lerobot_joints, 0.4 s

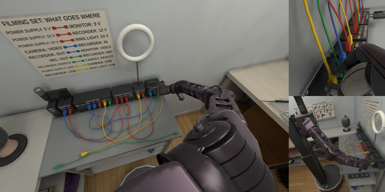R joints 23 61 -50 53 -28 39 26, 482 -444 56, 62 -18 -77, 31 95 3, 4, tips 14 27 104, 13 50 105, 5 37 55, -8 33 50, -18 33 45. Torso joints 737. Base. Head -35 52. Camera 111 -47 701, 50 -35 -79, -58 -82 0
{"j1.pos": 23.1, "j2.pos": 60.7, "j3.pos": -49.8, "j4.pos": 53.1, "j5.pos": -28.0, "j6.pos": 38.7, "j7.pos": 26.3, "grip.pos": 5, "thumb_x.pos": 13.6, "thumb_y.pos": 27.0, "thumb_z.pos": 104.3, "index_x.pos": 13.2, "index_y.pos": 50.0, "index_z.pos": 105.0, "middle_x.pos": 5.2, "middle_y.pos": 36.7, "middle_z.pos": 55.0, "ring_x.pos": -7.8, "ring_y.pos": 33.4, "ring_z.pos": 49.8, "little_x.pos": -17.6, "little_y.pos": 33.0, "little_z.pos": 44.8, "t1.pos": 737.2, "forward.pos": 0.0, "left.pos": 0.0, "turn_left.pos": 0.0, "pan.pos": -35.2, "tilt.pos": 52.0}

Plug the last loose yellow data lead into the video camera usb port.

{"j1.pos": 24.9, "j2.pos": 59.6, "j3.pos": -50.2, "j4.pos": 50.3, "j5.pos": -28.7, "j6.pos": 40.3, "j7.pos": 26.3, "grip.pos": 0, "thumb_x.pos": 16.9, "thumb_y.pos": 58.1, "thumb_z.pos": 89.1, "index_x.pos": 19.3, "index_y.pos": 21.4, "index_z.pos": 89.0, "middle_x.pos": 5.2, "middle_y.pos": 37.1, "middle_z.pos": 53.4, "ring_x.pos": -8.8, "ring_y.pos": 34.4, "ring_z.pos": 47.5, "little_x.pos": -17.6, "little_y.pos": 34.0, "little_z.pos": 43.5, "t1.pos": 737.2, "forward.pos": 0.0, "left.pos": 0.0, "turn_left.pos": 0.0, "pan.pos": -35.2, "tilt.pos": 52.0}
